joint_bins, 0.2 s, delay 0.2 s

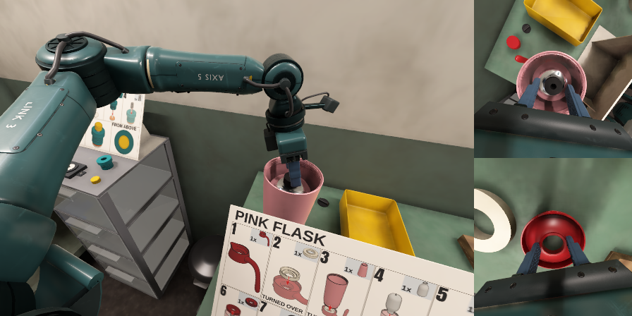R joints 93 66 -122 83 -85 61 -107, 452 -456 38, 0 -1 -100, 85 53 -1, 51. L joints 110 32 -101 100 -73 72 -2, 471 59 273, 10 -24 -97, -93 -37 -1, 50. Torso joints 419. Base. Head 24 36. Camera 110 35 562, 74 33 -59, 40 -91 0

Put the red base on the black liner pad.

147 135 135 138 127 154 105 95 134 134 131 127 137 127 121 116 127 128 128 128 128 128
